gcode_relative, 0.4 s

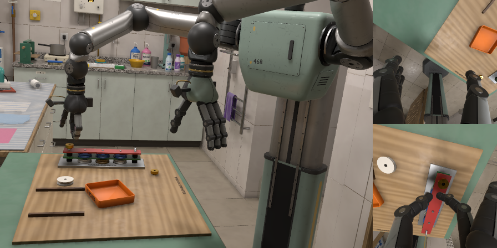R 556 -481 120, 0 0 -100, -28 -96 0, 6, tips 0 -14 145, 23 102 130, 0 10 146, -23 103 129. L 541 63 263, 0 0 -100, 0 -100 0, 126, tips 0 76 145, 23 -74 147, 0 -74 147, -23 -74 147. Base. Camera 1247 709 527, -70 -67 -24, -71 70 9

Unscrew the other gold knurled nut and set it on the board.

T1 G91 G1 X1.0 Y-3.1 Z2.7 A0.1 B-0.1 C-42.5 S36.4
T1 M100 (thumb) 0.0 -8.8 0.2
T1 M100 (middle) 0.0 9.1 -0.1
